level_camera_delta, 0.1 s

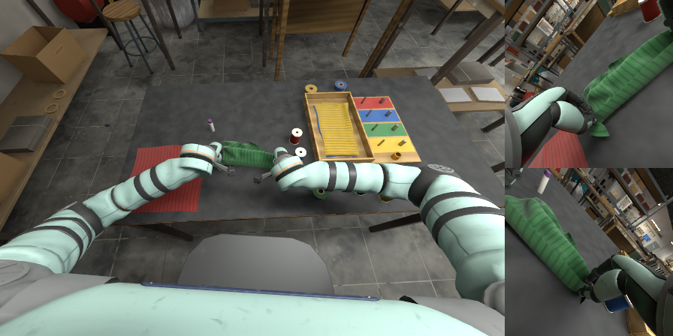R 80 565 296, 1 100 9, 6 -9 99, 0, tips 13 33 105, 18 43 106, 3 39 106. L -117 551 302, 0 100 0, -4 0 -100, 0, tips 14 -40 102, 17 -48 104, 3 -41 105. Base. Camera 583, -1 90 45, 100 1 0

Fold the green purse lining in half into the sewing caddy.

R502506505502500500500t505537478i497476486m502486491 L500502504500500500500t504474483i500520490m501511493 B500500500
